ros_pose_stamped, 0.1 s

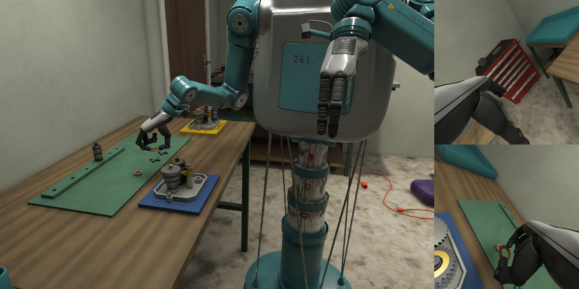R 271 -464 95, 1 -1 -100, 50 -86 1, 14, tips 17 26 106, 17 66 108, 7 44 65. L 468 66 316, 0 0 -100, -100 0 0, 96, tips 15 12 123, 21 -106 124, 4 -106 125. Base. Camera 1014 95 471, -85 -38 -37, -40 91 -2
right_pose: {position: {x: 0.2713, y: -0.4640, z: 0.0955}, orientation: {x: 0.965, y: 0.261, z: 0.002, w: 0.004}}
right_gripper: {position: 0.0138}
right_thumb: {thumb_x: 0.0169, thumb_y: 0.0259, thumb_z: 0.1063}
right_index: {index_x: 0.0174, index_y: 0.0657, index_z: 0.1077}
right_middle: {middle_x: 0.0065, middle_y: 0.0438, middle_z: 0.0652}
left_pose: {position: {x: 0.4681, y: 0.0659, z: 0.3159}, orientation: {x: -0.707, y: 0.707, z: 0.000, w: 0.001}}
left_gripper: {position: 0.0960}
left_thumb: {thumb_x: 0.0152, thumb_y: 0.0120, thumb_z: 0.1231}
left_index: {index_x: 0.0212, index_y: -0.1057, index_z: 0.1242}
left_middle: {middle_x: 0.0041, middle_y: -0.1062, middle_z: 0.1253}
base: {forward: 0.0000, left: 0.0000, turn_left: 0.000}

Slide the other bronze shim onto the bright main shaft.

right_pose: {position: {x: 0.3151, y: -0.4356, z: 0.1091}, orientation: {x: 0.979, y: 0.206, z: 0.002, w: 0.004}}
right_gripper: {position: 0.0108}
right_thumb: {thumb_x: 0.0170, thumb_y: 0.0268, thumb_z: 0.1051}
right_index: {index_x: 0.0184, index_y: 0.0624, index_z: 0.1063}
right_middle: {middle_x: 0.0065, middle_y: 0.0438, middle_z: 0.0651}
left_pose: {position: {x: 0.4682, y: 0.0660, z: 0.3157}, orientation: {x: -0.707, y: 0.707, z: 0.000, w: 0.000}}
base: {forward: 0.0001, left: 0.0000, turn_left: 0.000}
